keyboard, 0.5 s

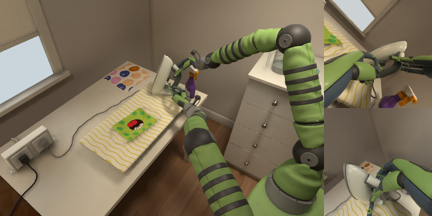R 81 761 1057, -74 67 1, 11 11 99, 45, tips 15 11 146, 23 71 144, 6 71 144. L 122 834 1004, 20 16 97, 98 3 -21, 0, tips 35 -91 108, 30 -119 143, 6 -30 68. Camera 1012, 0 70 72, 100 -1 0

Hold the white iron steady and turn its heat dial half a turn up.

R> w1 e1 x13 thumb 0 6 1 index 1 -4 0 middle 0 -7 0 L> r6 w16 i2 e2 j4
